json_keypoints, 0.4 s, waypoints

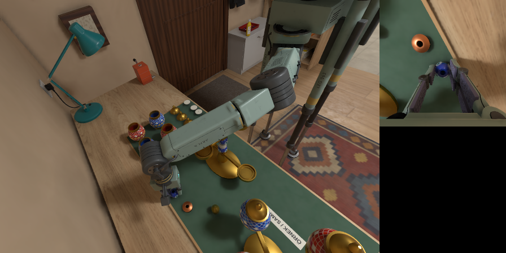R 890 35 36, 0 0 -100, 84 -55 0, 31. Base. Camera 926 312 664, -34 -57 -75, -76 63 -14
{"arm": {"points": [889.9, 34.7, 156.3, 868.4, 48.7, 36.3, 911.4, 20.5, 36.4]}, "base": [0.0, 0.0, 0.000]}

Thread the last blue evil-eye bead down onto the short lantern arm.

{"arm": {"points": [884.1, 35.1, 216.2, 865.0, 47.5, 96.2, 903.4, 22.4, 96.3]}, "base": [0.1, 0.0, 0.000]}
